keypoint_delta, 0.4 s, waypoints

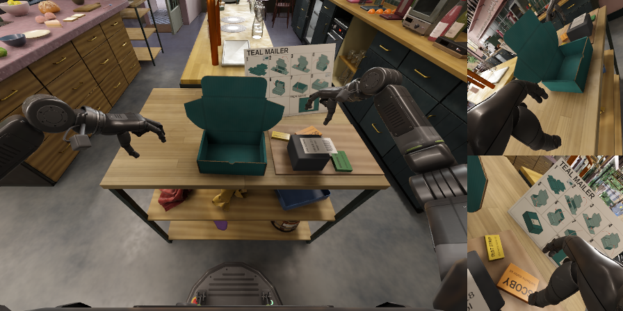R 324 422 560, -5 99 10, -46 -11 88, 81, tips 15 -1 125, 24 95 126, 6 95 126, -10 40 66, -21 39 60. L -259 395 367, 13 99 9, -75 16 -64, 73, tips 15 -3 124, 24 -90 126, 7 -90 125, -10 -40 66, -21 -39 60. Base. Head 0 49. Camera 1399, 0 77 64, 100 0 0

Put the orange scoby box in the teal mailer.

R494585511514491473510513482t500500500i500500500m500500500l499500500 L500500500497501497503499503t500500500i500500500m500500500r500500499l499500500 B500500500 E501500
